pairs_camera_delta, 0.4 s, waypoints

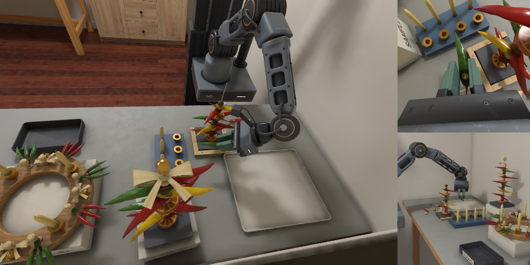R 77 34 574, -81 24 54, 15 -80 59, 18. Base. Camera 1392, 13 -61 -78

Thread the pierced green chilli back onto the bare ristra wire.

position x=+6 y=-82 z=-56 rotation rx=+3.9 ry=-6.4 rz=-5.1 grip=-3
